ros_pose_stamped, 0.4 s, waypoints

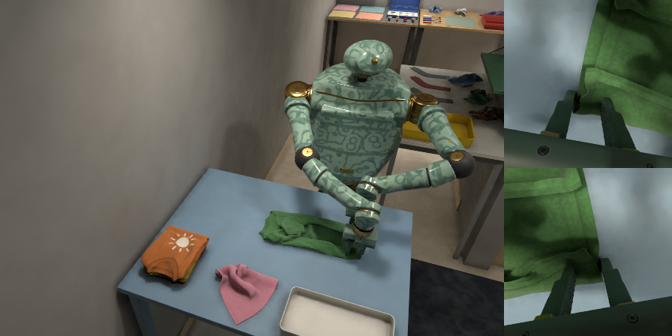R 523 57 15, 0 -8 -100, 1 100 -8, 33. L 393 61 15, 0 -7 -100, 0 -100 7, 33. Base. Camera 1469 -56 1072, -77 -21 -60, -26 97 -2
right_pose: {position: {x: 0.5233, y: 0.0570, z: 0.0146}, orientation: {x: 0.006, y: 0.999, z: -0.039, w: 0.000}}
right_gripper: {position: 0.0334}
left_pose: {position: {x: 0.3926, y: 0.0614, z: 0.0150}, orientation: {x: 0.999, y: 0.002, z: -0.002, w: 0.035}}
left_gripper: {position: 0.0334}
base: {forward: 0.0000, left: 0.0000, turn_left: 0.000}

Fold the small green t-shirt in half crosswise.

right_pose: {position: {x: 0.5237, y: 0.0513, z: 0.0133}, orientation: {x: 0.006, y: 0.999, z: -0.037, w: -0.003}}
right_gripper: {position: 0.0254}
left_pose: {position: {x: 0.3923, y: 0.0557, z: 0.0133}, orientation: {x: 0.999, y: 0.002, z: -0.002, w: 0.036}}
left_gripper: {position: 0.0250}
